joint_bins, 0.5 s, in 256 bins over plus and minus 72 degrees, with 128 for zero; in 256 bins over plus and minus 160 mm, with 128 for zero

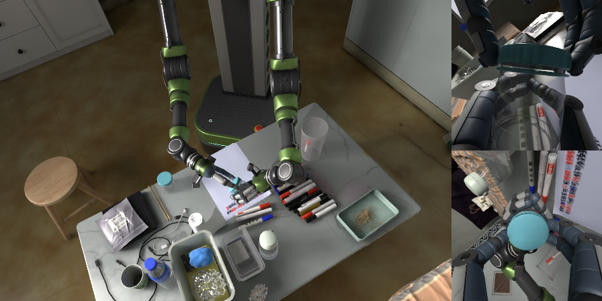R joints -19 27 55 101 -46 105, 645 170 153, 7 84 -54, -60 -40 -69, 52, tips 0 -33 145, 12 36 146, -12 35 146. L joints 16 27 55 48 -98 -36, 677 180 108, 59 -73 -34, -74 -32 -59, 0, tips 0 8 142, 12 -3 142, -12 -3 141. Torso joints 310. Camera 1139 417 1176, -51 -25 -82, -29 95 -12

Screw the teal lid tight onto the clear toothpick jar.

128 128 128 128 128 128 74 128 128 128 128 128 128 128 128 128 128 128 128 128 128 128 96 128 153 131 128 104 132 128 102 132 128
